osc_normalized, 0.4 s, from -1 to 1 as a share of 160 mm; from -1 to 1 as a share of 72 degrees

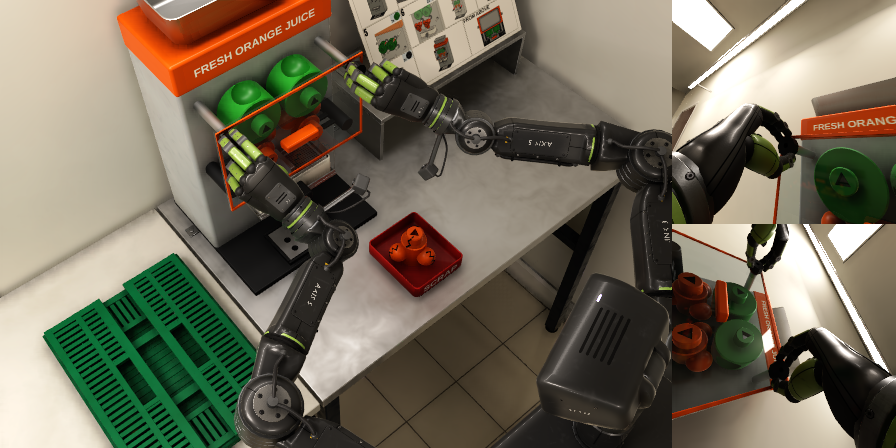R 687 -127 406, 100 1 1, -1 80 60, 25, tips 15 26 124, 24 66 125, 6 65 125, -10 42 56, -22 42 51. L 686 128 404, 100 1 0, 1 -47 -88, 25, tips 14 -28 124, 24 -67 125, 6 -68 125, -10 -42 57, -22 -41 51. Base. Camera -80 509 1305, 48 -36 -80, -62 -78 -2

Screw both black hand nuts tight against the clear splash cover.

[-0.001, 0.005, 0.001, 0.530, 0.008, 0.001, 0.79, 0.005, 0.057, -0.031, -0.007, -0.022, -0.009, 0.002, -0.019, -0.006, 0.000, 0.000, 0.000, 0.000, 0.000, 0.000, -0.002, 0.007, 0.000, 0.530, 0.010, -0.005, 0.79, 0.000, 0.000, 0.000, 0.000, 0.000, 0.000, 0.000, 0.000, 0.000, 0.000, 0.000, 0.000, 0.000, 0.000, 0.000, 0.000, 0.000, 0.000]
